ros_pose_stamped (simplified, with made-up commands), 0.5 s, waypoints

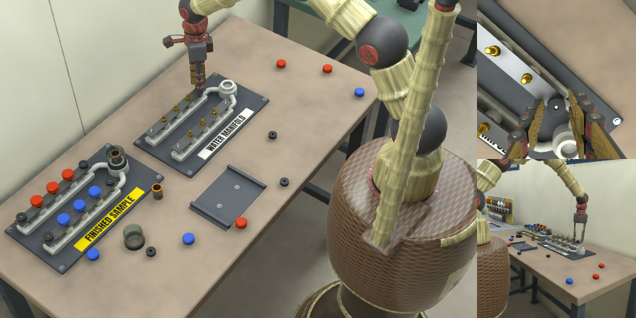R 720 46 960, 0 0 -100, 77 -64 0, 34. Base. Camera -358 1042 2297, 44 -48 -76, -74 -67 0
pose: {position: {x: 0.7197, y: 0.0458, z: 0.9601}, orientation: {x: -0.904, y: -0.427, z: 0.001, w: 0.000}}
gripper: {position: 0.0339}
base: {forward: 0.0000, left: 0.0000, turn_left: 0.000}

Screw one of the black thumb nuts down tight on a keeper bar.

pose: {position: {x: 0.7197, y: 0.0457, z: 0.9605}, orientation: {x: -0.549, y: -0.836, z: 0.002, w: 0.001}}
